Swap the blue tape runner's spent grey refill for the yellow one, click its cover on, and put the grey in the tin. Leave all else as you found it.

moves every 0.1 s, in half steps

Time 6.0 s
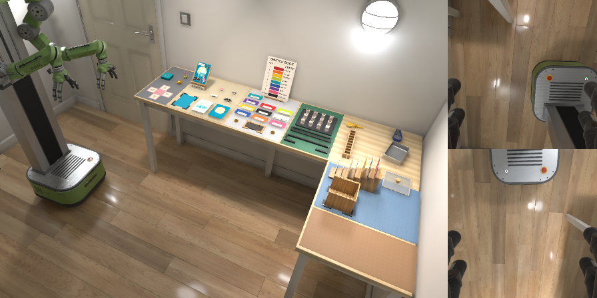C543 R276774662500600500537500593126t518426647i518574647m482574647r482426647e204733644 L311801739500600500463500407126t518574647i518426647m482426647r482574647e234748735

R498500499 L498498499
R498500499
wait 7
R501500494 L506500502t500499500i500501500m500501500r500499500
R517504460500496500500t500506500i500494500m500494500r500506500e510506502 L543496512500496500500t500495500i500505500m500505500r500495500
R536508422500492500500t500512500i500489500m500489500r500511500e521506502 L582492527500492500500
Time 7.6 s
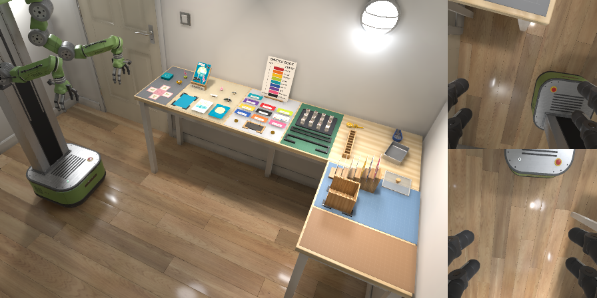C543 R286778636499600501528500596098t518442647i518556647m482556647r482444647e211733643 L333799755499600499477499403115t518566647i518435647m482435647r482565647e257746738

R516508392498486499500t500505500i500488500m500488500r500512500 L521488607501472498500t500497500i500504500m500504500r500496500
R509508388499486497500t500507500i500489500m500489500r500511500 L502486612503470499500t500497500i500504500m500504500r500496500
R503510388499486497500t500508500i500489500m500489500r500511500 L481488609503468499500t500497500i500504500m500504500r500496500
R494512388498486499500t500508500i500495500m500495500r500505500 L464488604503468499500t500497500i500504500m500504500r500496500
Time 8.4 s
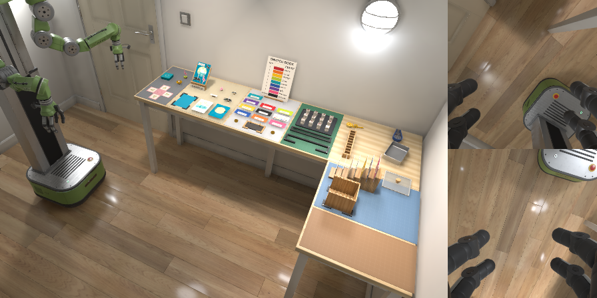C543 R282782591500600501507499600066t518456647i518538646m482538646r482461646e219733634 L318795795500600499521499402098t518558647i518444647m482444647r482556647e259743749

R436510405498484499500t500502500i500497500m500497500r500503500 L391488525502474501500t500496500i500504500m500504500r500496500
R430512411497486501500t500510499i500491499m500491499r500509499 L389488500502478501500t500496500i500504500m500504500r500496500
R421512420497486501500t500503500i500502500m500502500r500499500 L393490469500484500500t500496500i500505500m500505500r500496500
R422510429499486502500 L406490451500490500500t500497500i500505500m500505500r500495500
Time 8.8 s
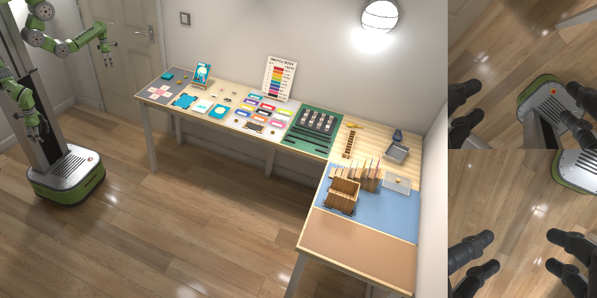C543 R267785574500600501496499600057t518462646i518535646m482535646r482465646e217732630 L297793793501600500535499406088t518554647i518449647m482449647r482551647e246743740

R447506457 L440494461501494503500t500497500i500505500m500505500r500495500
R479500482i500503500m500503500 L477498483t500497500i500505500m500505500r500495500
L499500497499500502500t500496500i500505500m500505500r500495500
R502498505498500499500 Lt500496500i500505498m500505498r500495498
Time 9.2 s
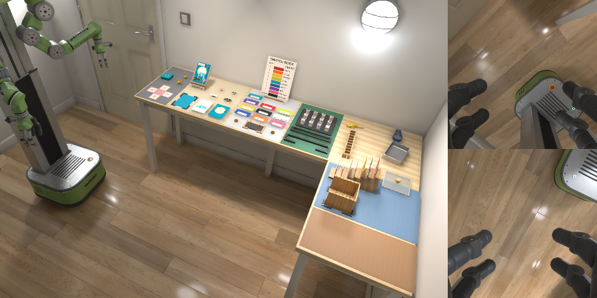C543 R263785570500600500494500600064t518460647i518540646m482540646r482461647e216732629 L292792790500600500537500407079t518550647i518455647m482455647r482545647e240743734

L501502503t500496500i500505496m500505496r500495497
Lt500496500i500505494m500505494r500494494
Lt500496499i500504493m500504493r500495493
Lt500496498i500504493m500504493r500496493
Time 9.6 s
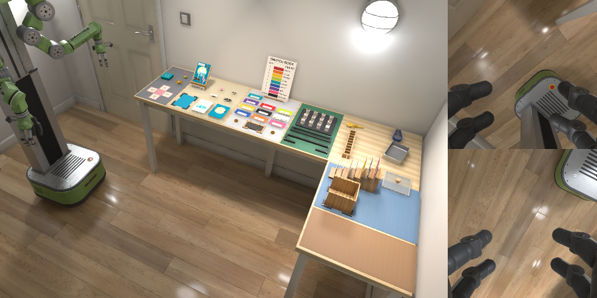C543 R263785570500600500494500600064t518460647i518540646m482540646r482461647e215732630 L292792790500600500536500407068t518545647i518461641m482461641r482538641e240743734

R498498499 L496498498t500495495i500504493m500504493r500496493
R498498499 Lt500495493i500505493m500505493r500496493
Lt500495494i500505494m500505494r500496494
L497500501t500495493i500505496m500505496r500496496
Lt500495494i500504498m500504498r500496498
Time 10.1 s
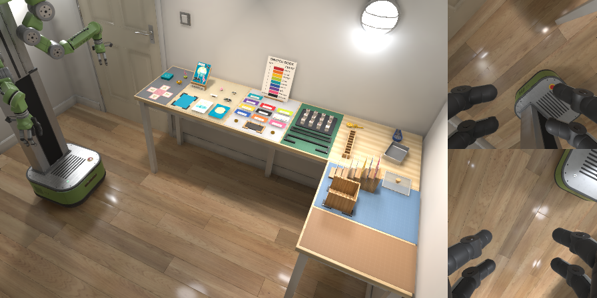C543 R263785570500600500494500600064t518460647i518540646m482540646r482461647e215732630 L292792790500600500536500407052t518537638i518469631m482469631r482532631e240743734

Lt500496494i500504500m500504500r500496500
Lt500497495i500505500m500505500r500495500
Lt500496497i500505500m500505500r500495500
Lt500496498i500505500m500505500r500495500
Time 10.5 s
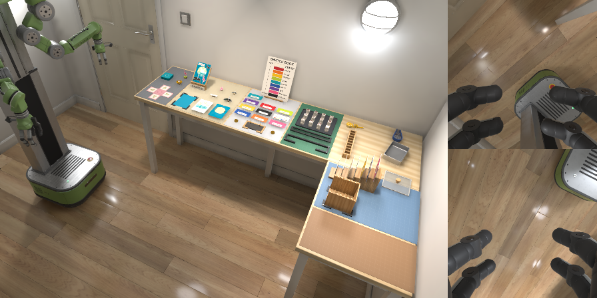C543 R263785570500600500494500600064t518460647i518540646m482540646r482461647e215732630 L291792790500600500536500407042t518532631i518474631m482474631r482527631e240743734

Lt500496499i500505500m500505500r500495500 B501500500
Li500505500m500505500r500495500 B504498502
Lt500494500i500505500m500505500r500495500 B509495505
Li500505500m500505500r500495500 B514492507
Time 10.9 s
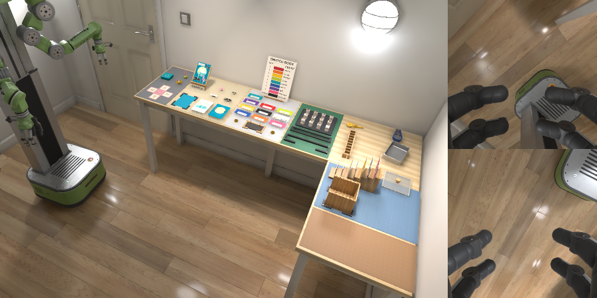C543 R264785569500600500493500600064t518460647i518540646m482540646r482461647e217732628 L292792789500600500537500407032t518527630i518479631m482479631r482521631e241743733

Lt500494500i500505500m500505500r500495500 B519490510
Lt500495500i500505500m500505500r500495500 B524487512
R502502496 Lt500495500i500505500m500505500r500495500 B529485515
Lt500495500i500505500m500505500r500495500 B533482517
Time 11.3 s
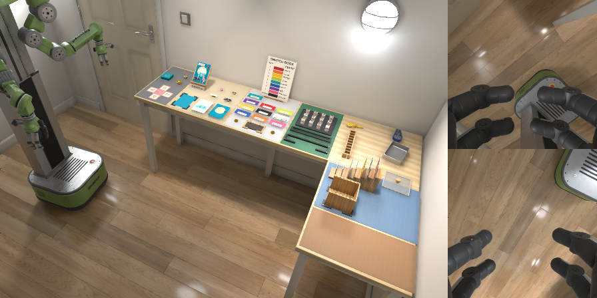C543 R275785563500600500490500600064t518460647i518540646m482540646r482461647e226732621 L296792784500600500540500408019t518520631i518485631m482485631r482515631e247743726

Lt500495500i500505500m500505500r500495500 B537480519
Lt500495500i500505500m500505500r500495500 B542478521
Lt500495500i500505500m500505500r500495500 B546476524
Lt500495500i500505500m500505500r500495500 B550474526
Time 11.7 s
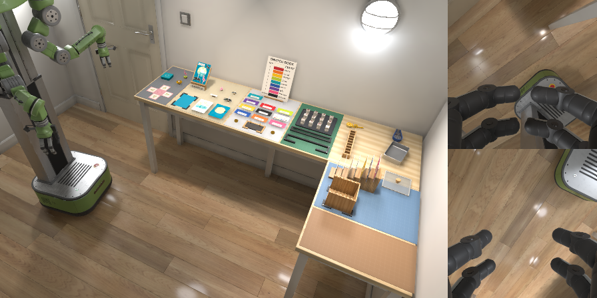C543 R296785553501600500484500599064t518460647i518540646m482540646r482461647e243732608 L302792775500600500545500411008t518514631i518491631m482491631r482510631e257743714

Lt500495500i500505500m500505500r500494500 B553472527
Lt500495500 B557471528
Lt500495500 B559470530
Lt500495500 B562469532
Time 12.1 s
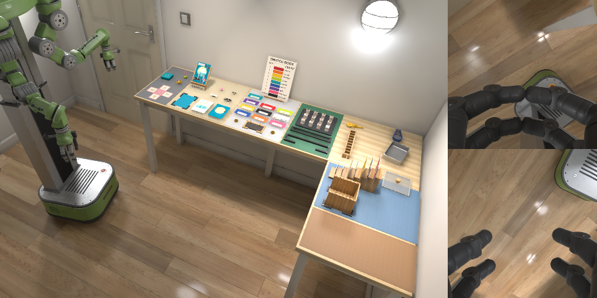C543 R324785542500600500476500597064t518460647i518540646m482540646r482461647e267732592 L313792763500600500553500415000t518509631i518495631m482493632r482506632e273743699

Lt500499499i500502499m500503498r500497498 B564468533
Lt500498498i500505498m500506497r500494497 B566466534
Li500505497 B567465535
B568465535
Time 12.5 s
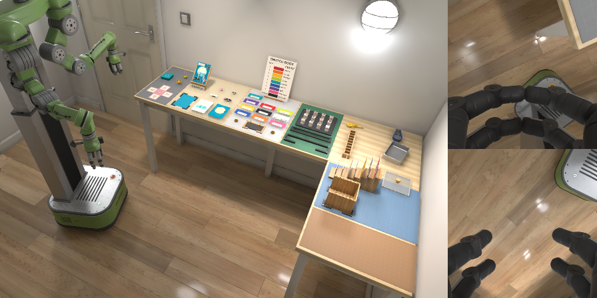C543 R359785532500600500467500594064t518460647i518540646m482540646r482461647e297732576 L327792751500600500561500420000t518508631i518495631m482494631r482506632e292743683

Lr500495497 B570465535
Lm500505497 B570465535
Lr500496497 B570465536
Li500503498 B569465536
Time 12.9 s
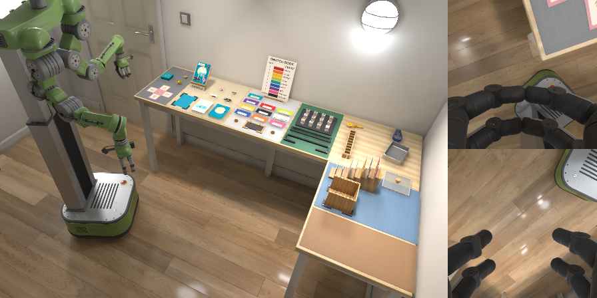C543 R397785524500600500457500590064t518460647i518540646m482540646r482461647e331732562 L342792739500600500568500427000t518508631i518496631m482494631r482506632e315743669

Lm500504497 B569465535
B567465534
Lt500499499r500496497 B566466533
Li500503498 B564468533
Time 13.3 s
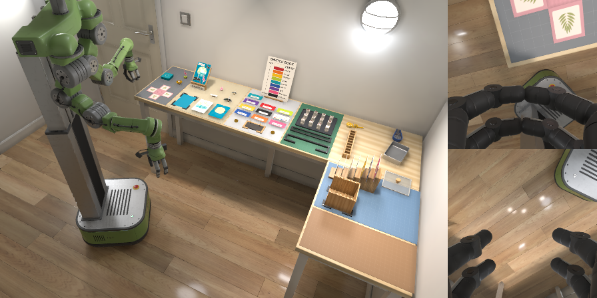C543 R435785521500600500449500586064t518460647i518540646m482540646r482461647e365732552 L359792729500600500575500434000t518508631i518495631m482494631r482506631e338743656

Lm500503498r500497498 B561469532
Lr500497498 B558470530
B556471528
B553473527
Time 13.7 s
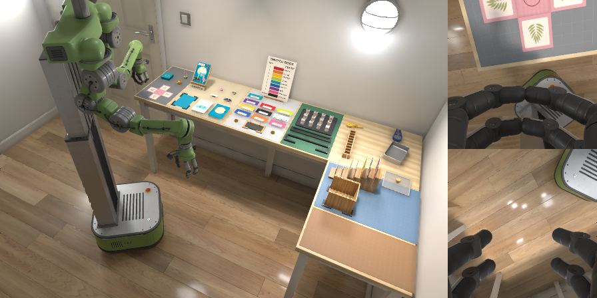C543 R468785521500600500441500581064t518460647i518540646m482540646r482461647e395732547 L374792722500600500581500441000t518508631i518496630m482494631r482506631e360743648

B549475526
Li500502498r500497498 B545476523
B541478521
Lm500502498 B537480519
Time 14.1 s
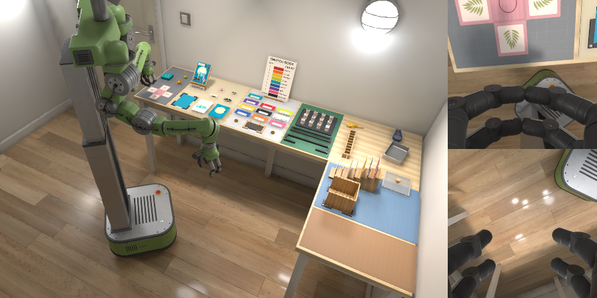C543 R493785524500600500436500577064t518460647i518540646m482540646r482461647e419732544 L386792718500600500585500447000t518508631i518495630m482494631r482506631e377743642

Lt500499499 B533483517
Lr500498498 B528485514
B523488512
B518491509
